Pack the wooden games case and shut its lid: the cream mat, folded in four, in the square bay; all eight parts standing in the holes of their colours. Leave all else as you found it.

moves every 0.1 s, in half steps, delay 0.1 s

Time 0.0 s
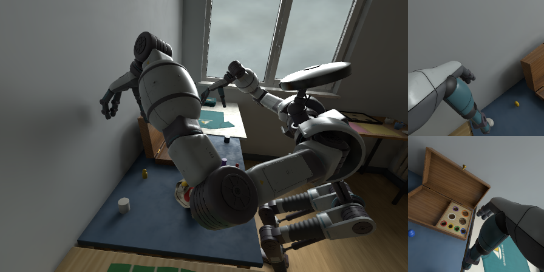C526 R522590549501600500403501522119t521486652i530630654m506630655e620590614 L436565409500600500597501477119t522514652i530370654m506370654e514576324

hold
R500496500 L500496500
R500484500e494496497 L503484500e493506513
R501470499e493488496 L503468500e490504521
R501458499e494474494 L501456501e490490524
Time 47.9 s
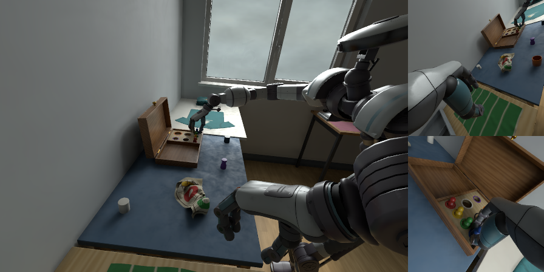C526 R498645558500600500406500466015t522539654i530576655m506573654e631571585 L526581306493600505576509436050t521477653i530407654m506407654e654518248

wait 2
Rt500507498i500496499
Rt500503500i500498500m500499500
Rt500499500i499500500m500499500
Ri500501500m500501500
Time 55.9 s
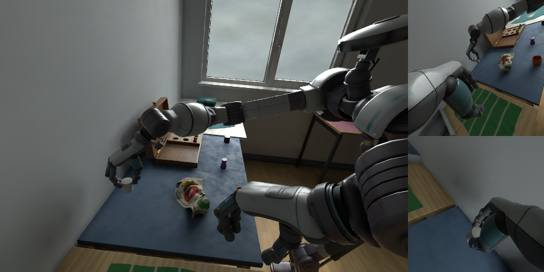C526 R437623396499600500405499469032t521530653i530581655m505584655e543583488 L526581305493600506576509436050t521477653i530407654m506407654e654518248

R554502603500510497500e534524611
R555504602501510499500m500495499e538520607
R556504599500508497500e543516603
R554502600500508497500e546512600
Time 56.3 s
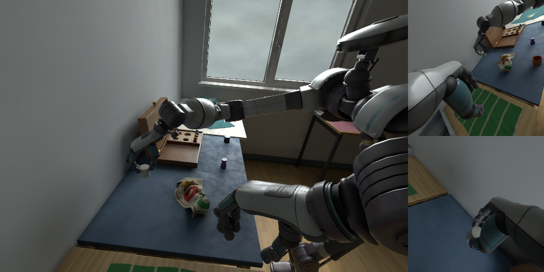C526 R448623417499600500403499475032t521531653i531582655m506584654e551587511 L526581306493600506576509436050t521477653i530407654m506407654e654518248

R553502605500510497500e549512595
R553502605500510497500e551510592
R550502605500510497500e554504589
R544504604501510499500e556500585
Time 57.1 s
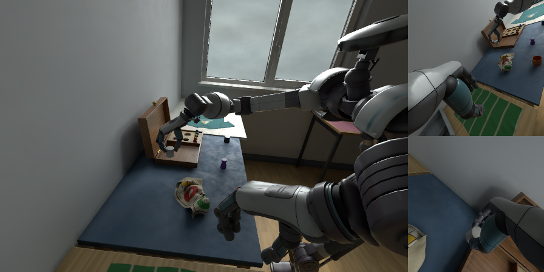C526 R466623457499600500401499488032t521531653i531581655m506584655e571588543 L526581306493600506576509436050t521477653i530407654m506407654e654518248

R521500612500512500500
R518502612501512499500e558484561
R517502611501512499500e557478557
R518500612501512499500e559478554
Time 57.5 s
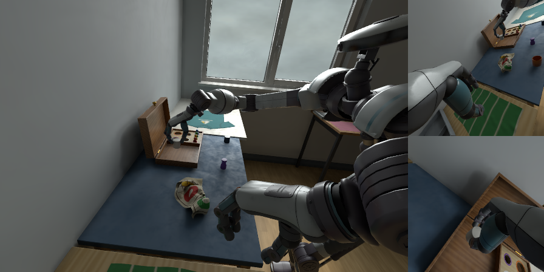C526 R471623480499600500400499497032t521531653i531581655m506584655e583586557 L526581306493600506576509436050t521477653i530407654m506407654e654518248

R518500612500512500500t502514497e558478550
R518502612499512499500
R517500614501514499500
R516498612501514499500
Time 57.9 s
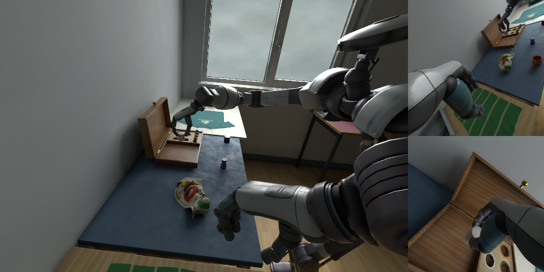C526 R476623507500600500400500507032t521531653i531581655m506584655e599581570 L526581306493600506576509436050t521477653i530407654m506407654e654518248

R517502611500512500500
R516508606500510500500e554476534
R512530580500508500500
R507554548500506500500
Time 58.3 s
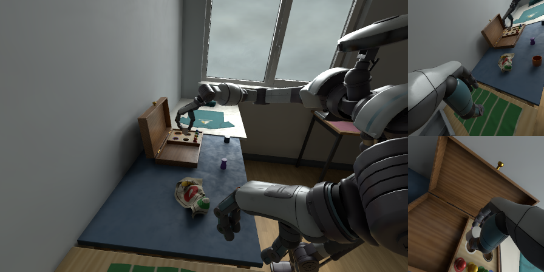C526 R479624527500600500401500514032t521531653i531581655m506584655e607578575 L526581306493600506576509436050t521477653i530407654m506407654e654518248

R504568518
R500558506
R500534497
hold
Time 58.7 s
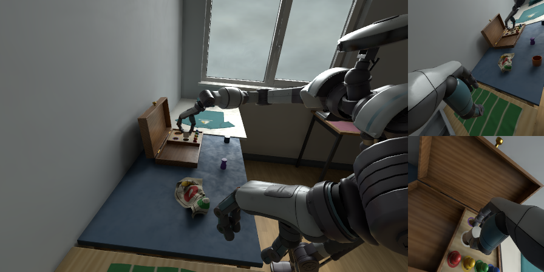C526 R480636533500600500401500517032t521531653i531581655m506584655e611581576 L526581306493600505576509436050t521477653i530407654m506407654e654518248

hold
R500500500
hold
hold
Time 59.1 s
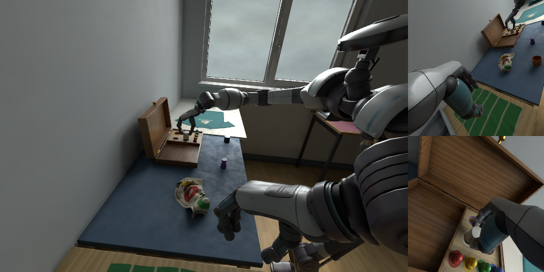C526 R480637533500600500401500517032t521531653i531581655m506584655e611581576 L526581306493600505576509436050t521477653i530407654m506407654e654518248

hold
hold
R499508499
R497516497499500499500
R497522497
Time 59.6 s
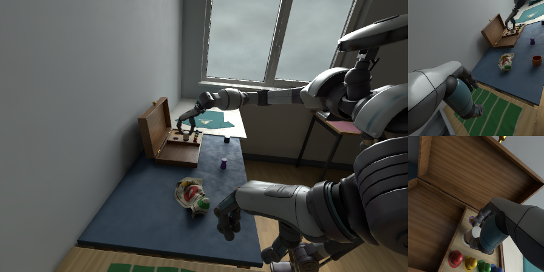C526 R480637533500600500401500517032t521531653i531581655m506584655e611581576 L526581306493600505576509436050t521477653i530407654m506407654e654518248

R499522499
R500520500
R501518501
hold
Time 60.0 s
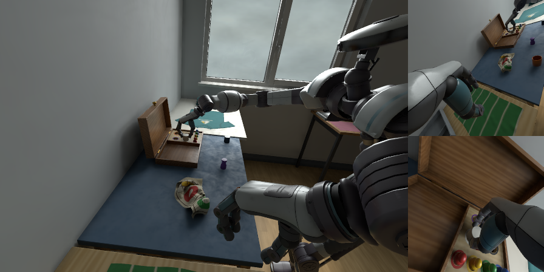C526 R479642533501600499401501517032t521531653i531581655m506584655e611583575 L526581306493600505576509436050t521477653i530407654m506407654e654518248

hold
R500502500
hold
Rt501511498i499493498m500496498
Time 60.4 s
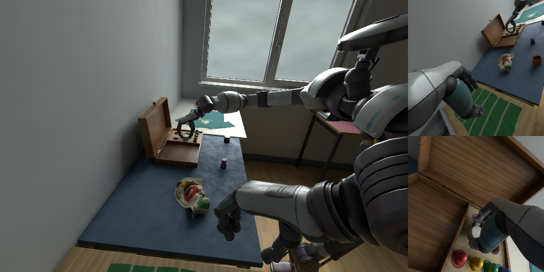C526 R480643533500600499401501517032t522530653i531581655m506584654e611583575 L526581306493600505576509436050t521477653i530407654m506407654e654518248

Rt500504499i500498499m500499499
Rt500499500i500501500m500501500
hold
Ri500501500m500501500
Rt500499500i500501500m500501500
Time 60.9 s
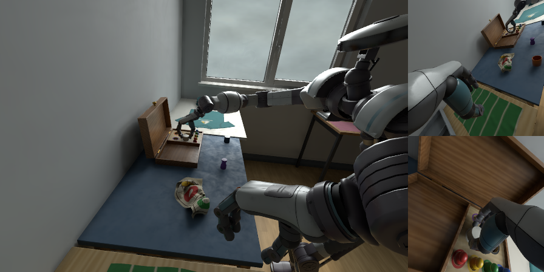C526 R480643533501600499401501517036t521528653i531584655m505585654e611584575 L526581306493600505576509436050t521477653i530407654m506407654e654518248

Rt500497500i500503500m500503500
Rt500493500i500509500m500507500
Rt500494500
Rt500498500i499505500m500504500
R500494500t500501500
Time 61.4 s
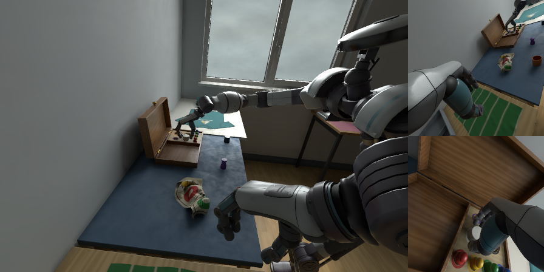C526 R480643533501600499401501517049t521523653i530592655m505592654e611584575 L526581306493600505576509436050t521477653i530407654m506407654e654518248

R500470500e497484506
R504444502t500499500i500502500m500502500e501474510
R532434505500504500500t500495500i500505500m500505500e524466522
R566444509500508500500i500506500m500505500e552462531
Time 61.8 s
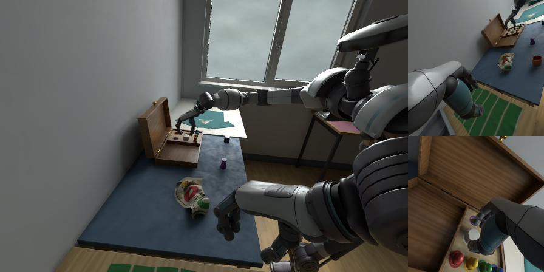C526 R480636533500600499401500517049t521523653i530593655m505593654e611581576 L526581306493600505576509436050t521477653i530407654m506407654e654518248

R596466514500510500500t500496500i500504500e575458539
R609486515500512500500e587454539
R616502514499512499500
R614502513499512499500
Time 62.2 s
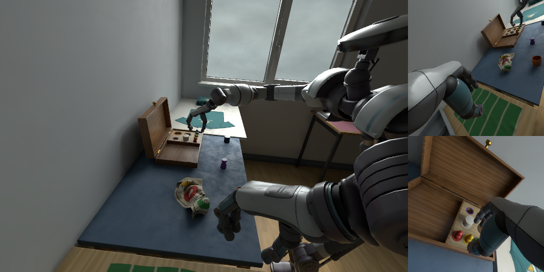C526 R500630535500600500403500525058t521519653i530598655m505597654e625572583 L526581306493600506576509436050t521477653i530407654m506407654e654518248

R614502513500512497500
R616502514500514497500
R614500516499514499500
R614502516499512499500
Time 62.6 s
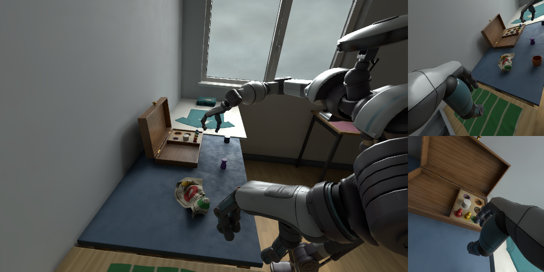C526 R526630538499600500406499535058t521519653i530598655m505597654e649556590 L526581306493600506576509436050t521477653i530407654m506407654e654518248

R611508513500512497500
R603518512500510497500
R572534509499508499500
R537546504
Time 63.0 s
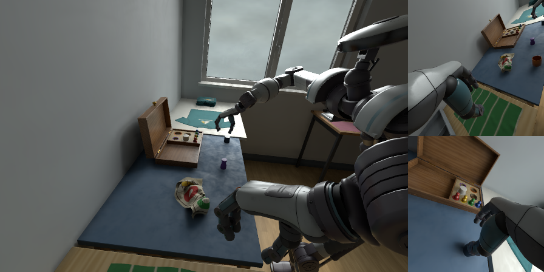C526 R547633541499600500409499542058t521519653i530598655m505597654e662541590 L526581306493600506576509436050t521477653i530407654m506407654e654518248

R513536502
R501516501
hold
hold
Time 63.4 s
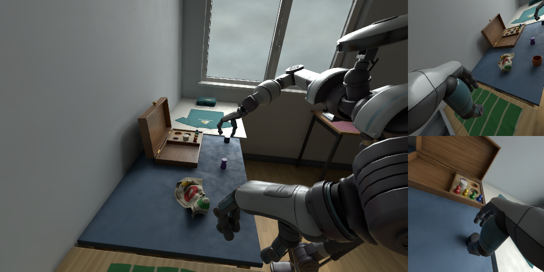C526 R548638541500600499409500542058t521519653i530598655m505597654e662541590 L526581306493600505576509436050t521477653i530407654m506407654e654518248

hold
hold
hold
R511512512
R521524519t500503500i500498500m500498500
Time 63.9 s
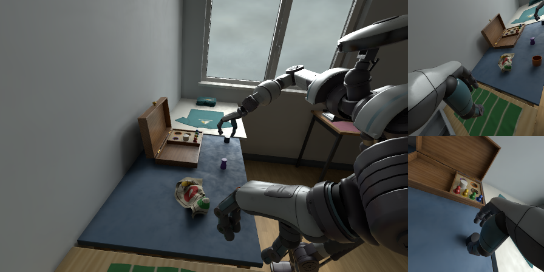C526 R548638541500600499409500542058t521519653i530598655m505597654e663541590 L526581306493600505576509436050t521477653i530407654m506407654e654518248

R518534516t500506500i500495500m500495500
R507536504i500495500
R501526499t500504500i500495500m500495500
Rt500504500i500495500m500495500
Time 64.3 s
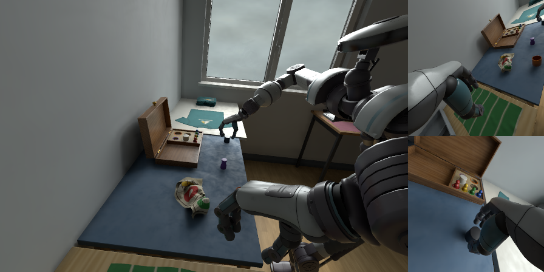C526 R551644544500600499409500542050t521523653i530594655m505593654e663540590 L526581306493600505576509436050t521477653i530407654m506407654e654518248

Ri500495500m500495500
Rt500503500i500495500m500495500
Rt500504500i500495500m500495500
Rt500504500i500495500m500495500
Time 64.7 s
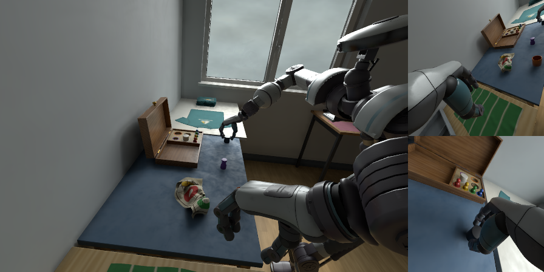C526 R551645543500600500409500542040t521527653i530588655m505588654e663541590 L526581306493600505576509436050t521477653i530407654m506407654e654518248

Rt500504500i500495500m500495500
Rt500499500i500494500m501500500
Rt500503499i500498499m500499499
Rt500510498i500496498m500498499
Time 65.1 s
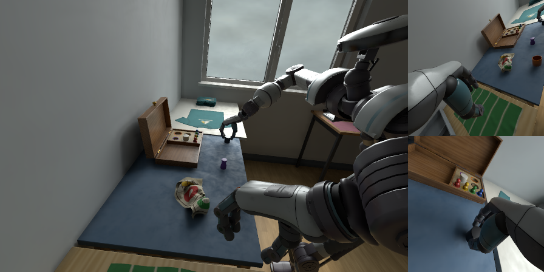C526 R551645543500600500409500542035t521528653i530582655m506584655e663541590 L526581306493600505576509436050t521477653i530407654m506407654e654518248

R500496500t501510498
R499472501t501507499
R499444501t501508499
R497416500t500509498i500495499m501497499e527468496
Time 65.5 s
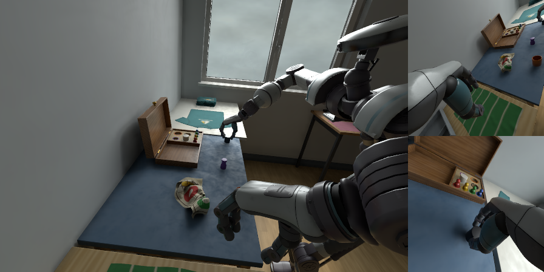C526 R551643544500600500409500542033t522530653i530583654m505584654e663540590 L526581306493600505576509436050t521477653i530407654m506407654e654518248

R490404501501498499500
R457422507501490499500i500494499m500496499
R423456512500482500500t501510498
R398484517500480500500i499493499m500495499
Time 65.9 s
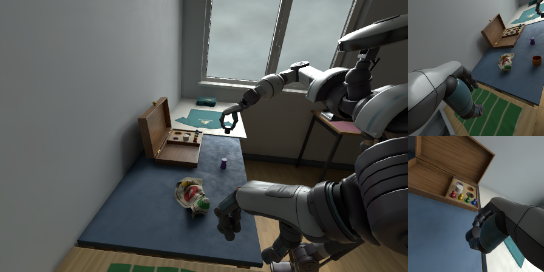C526 R546624544500600500407500538032t521530653i530583654m506584654e665538590 L526581305493600506576509436050t521477653i530407654m506407654e654518248

R389496517500480500500
R389502514500480500500t501511498
R391500513500480503500t501513498i500492498
R392500514500482503500t501514497m500495498
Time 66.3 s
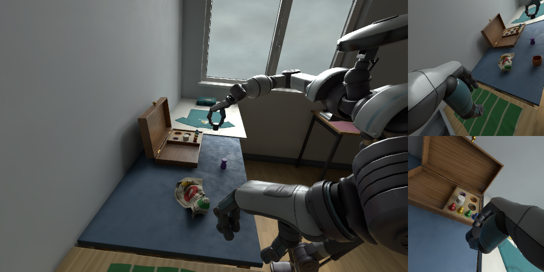C526 R526623547501600500403501526032t522530653i530582655m506583655e654550590 L526581306493600505576509436050t521477653i530407654m506407654e654518248

R392498514501482501500
R391502513501482501500e413560481
R388502513501482501500
R391502513501482501500
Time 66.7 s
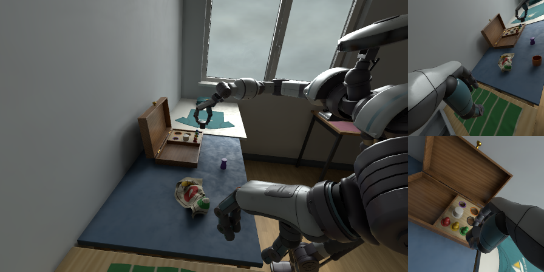C526 R504623550501600500401501512031t522531653i530582655m505583654e637564587 L526581306493600505576509436050t521477653i530407654m506407654e654518248

R399508513500484503500
R429532510500490503500
R462558506501494501500
R487566504
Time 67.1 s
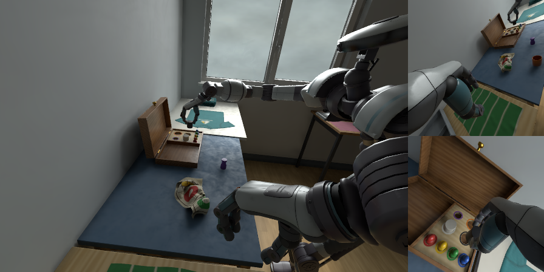C526 R483628553501600499400501500031t522531653i530582655m505583654e619576580 L526581306493600505576509436050t521477653i530407654m506407654e654518248

R499556501
R503532500t500511498m501495498
R501514499t500508498i500494498m501496498
Rt500509498
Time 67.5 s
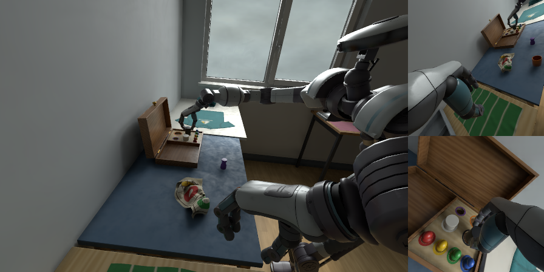C526 R482637553501600500400501500031t522531653i530582655m505583654e618578580 L526581306493600505576509436050t521477653i530407654m506407654e654518248

R500500500m500496499
Ri499495499
hold
hold
